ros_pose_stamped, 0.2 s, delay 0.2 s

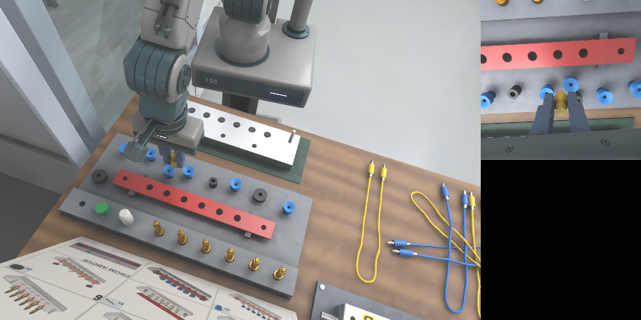R 520 -59 72, 1 0 -100, -11 -99 0, 17. Camera 812 80 588, -53 -2 -85, -18 98 9
pose: {position: {x: 0.5203, y: -0.0595, z: 0.0717}, orientation: {x: -0.999, y: 0.053, z: -0.003, w: 0.001}}
gripper: {position: 0.0167}

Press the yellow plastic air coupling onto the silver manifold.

pose: {position: {x: 0.4629, y: 0.0233, z: 0.0728}, orientation: {x: -0.998, y: 0.065, z: 0.001, w: 0.000}}
gripper: {position: 0.0064}
